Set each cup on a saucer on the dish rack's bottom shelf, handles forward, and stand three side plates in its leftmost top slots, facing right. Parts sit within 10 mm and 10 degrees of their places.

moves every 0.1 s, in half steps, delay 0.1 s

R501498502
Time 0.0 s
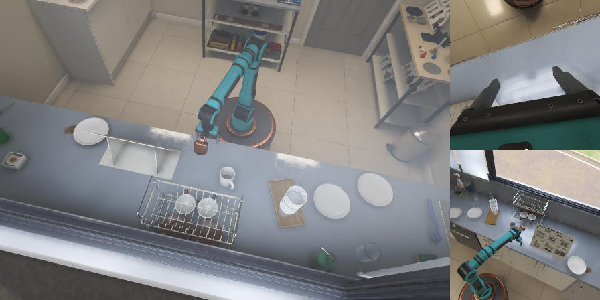C559 R495816451500600500596500472110

E499510
E496534
E492569
E489602
E486625
E486631
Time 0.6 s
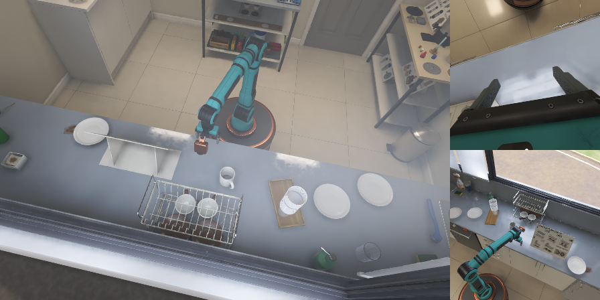C559 R495816451500600500596500472110

E487619
E490590
hold
hold
hold
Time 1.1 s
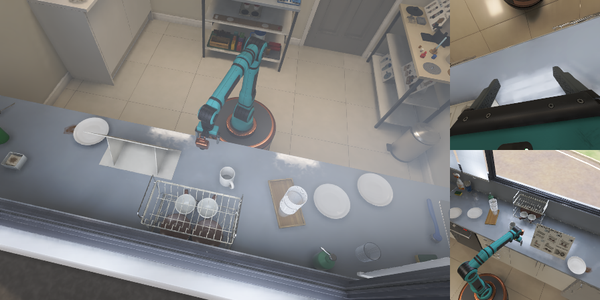C559 R495816451500600500596500472110

hold
hold
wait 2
R494476502492500502500
R486452502483502505500
R478424502472504510500
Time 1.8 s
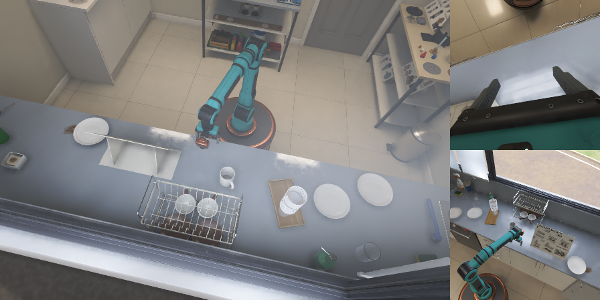C559 R495816451500600500596500472110

R471408502466504512500
R471408502468504512500
R475420501472504511500
R484448501482502508500
hold
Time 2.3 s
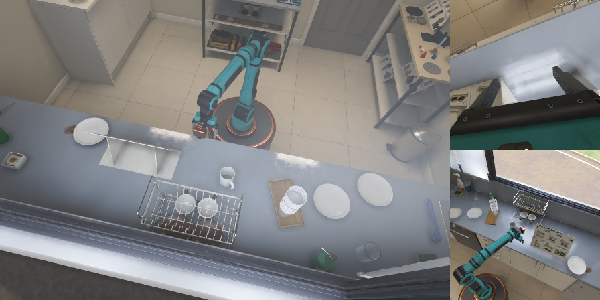C559 R490800451493598480595500470110

R498488501
R501496502498500501500
hold
hold
B502503500
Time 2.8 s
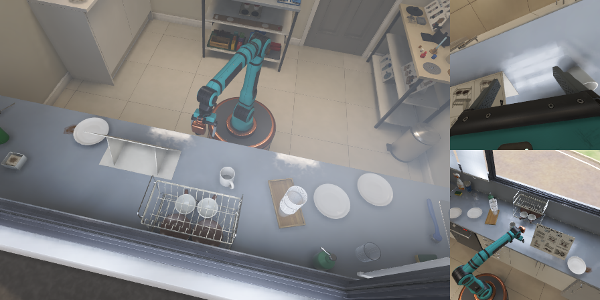C559 R488797451491597476595501469110

B506511500
B513523500
B520536500
B526546499
B530553499
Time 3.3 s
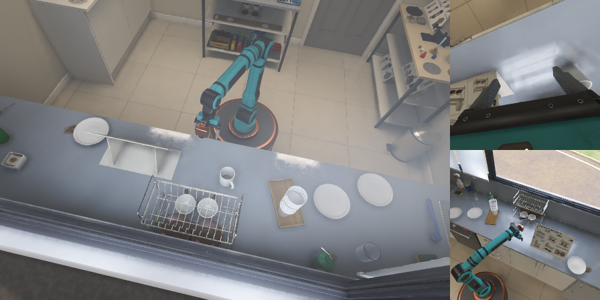C559 R493797447491597475595501469110

B533557499
B533558500
B532555500
B528549500
B524541499
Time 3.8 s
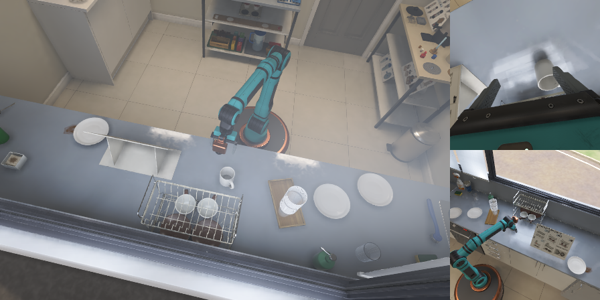C559 R517797422491597476595501469110

B517531499
B510518500
hold
hold
hold
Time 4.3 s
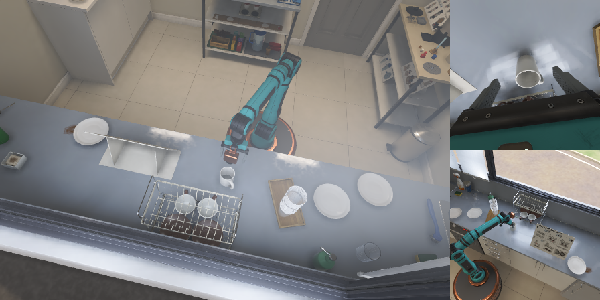C559 R528797411491597476595501469110

hold
R502498499
hold
hold
R486492477490502503460
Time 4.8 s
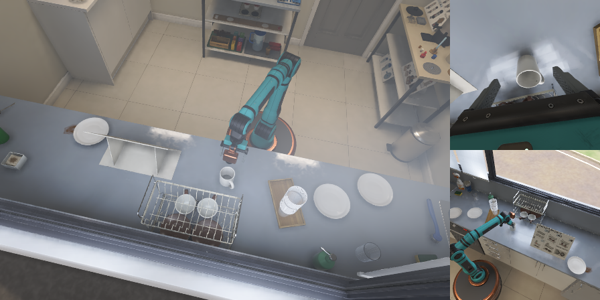C559 R527797411491597475595501469110

R471486451479502507500
R449476414466504511500
R433470389456504515500
R425464371449506517500
R422464368447506518500
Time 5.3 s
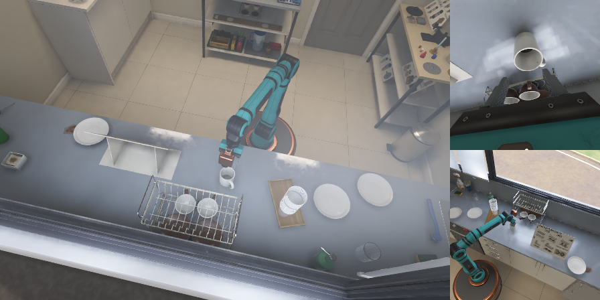C559 R519794397485590459594500467070

R431466384453506517500
R444472410461504514500
R464478445474504510500
R483486472
hold
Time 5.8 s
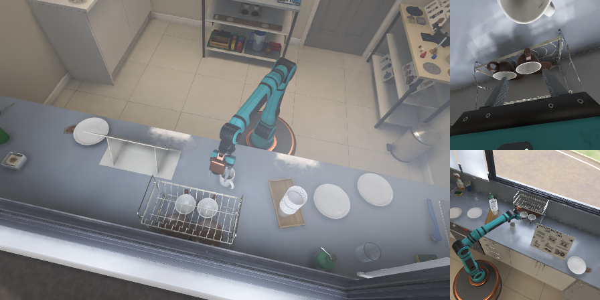C559 R507789377476574438593500464070

hold
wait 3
R501496504
R503494503
hold
hold
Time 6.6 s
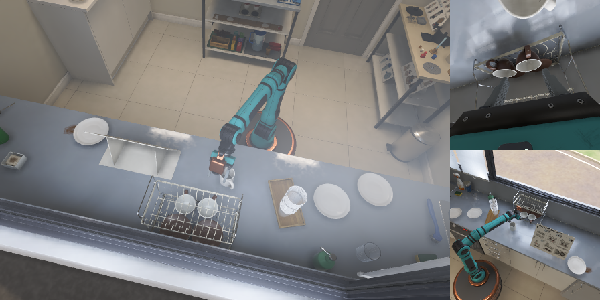C559 R507788377475573436593500463070

hold
hold
R500518494500498500496
R497540482502498499500
R495568470504496499500
R494580462
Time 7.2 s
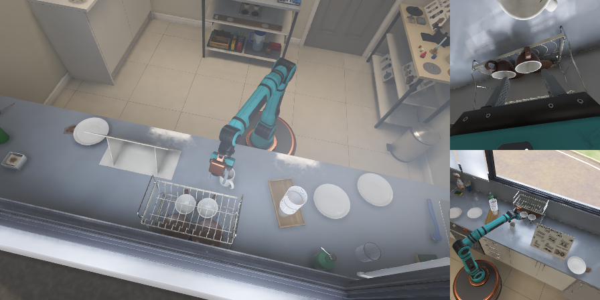C559 R507791375476573437593500464066

R494582462504496499500
R493572464504498499500
R496556472
R495544476
R497534480
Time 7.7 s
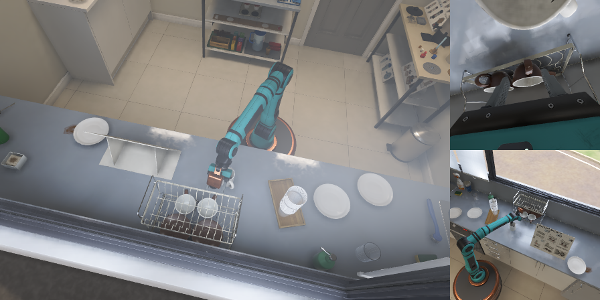C559 R505805368477575438594500466066

R495530481
R492530479
R492530479
R497520486
hold
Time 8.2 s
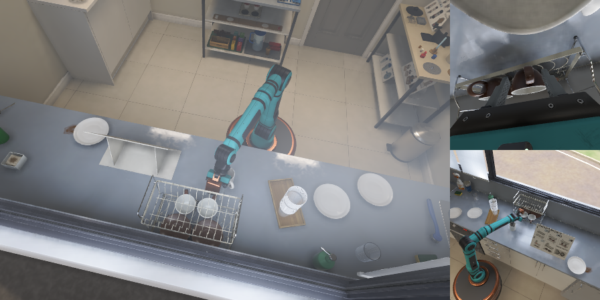C559 R504813363478575438594500466066

R502500499
hold
R501498502500500500460
R501498502500500500460
R501498502500500500460
R503496501500500500461
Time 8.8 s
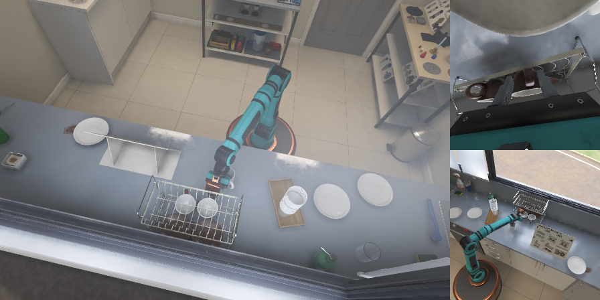C559 R503814363478575438594500466039

hold
hold
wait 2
R504480511
R504462522
R505442543
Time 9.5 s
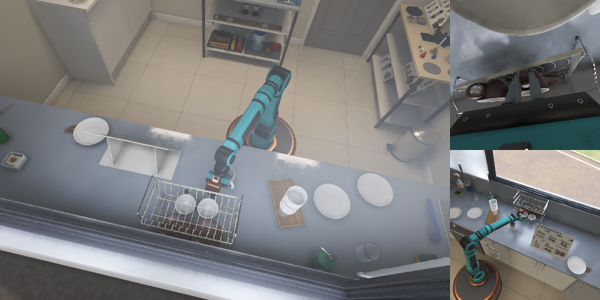C559 R504814363478576439594500466016

R504434563
R502444587
R497464610
R493488628
R490504642498502501500
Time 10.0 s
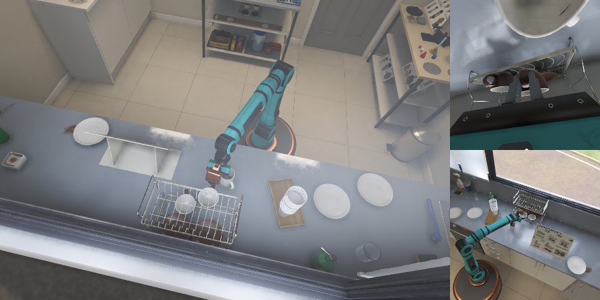C559 R504804376478576439594500466016

R488514649
R487518652
R488520652501502502500
R487522650
R487520650501504502500
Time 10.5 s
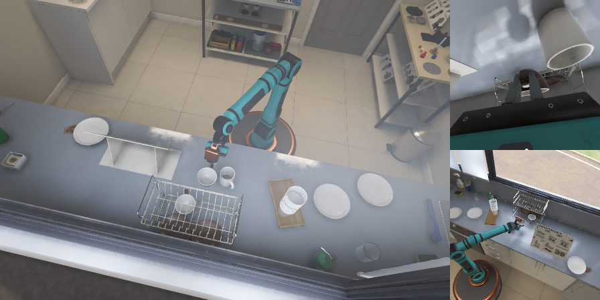C559 R501807404477575438594499465016

R486520651
R487520652
R487522651500502500500
R488526635
R490534613
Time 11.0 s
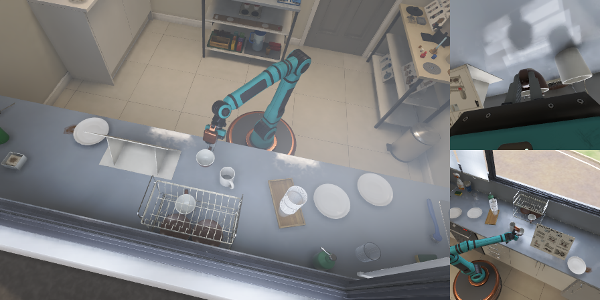C559 R498811434476575439593500464016

R493548576
R498556544
R498552518
R500538506
hold
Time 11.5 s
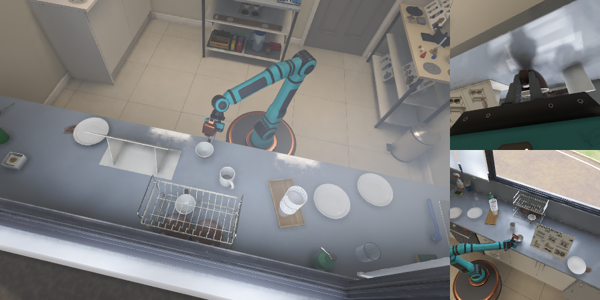C559 R497821450476576439593500463016

R501508502498502501524
R501500502
hold
R501498502500500500500
hold
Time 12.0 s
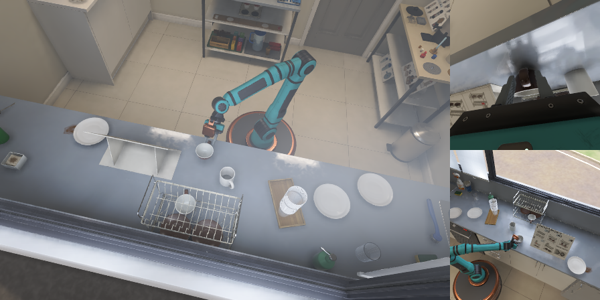C559 R497824450476575439593500463040

hold
R509478516
R515456531500500500479
R522428545501496502500
R525416542500492506500
R521428498503480518500
R512452448503466529500
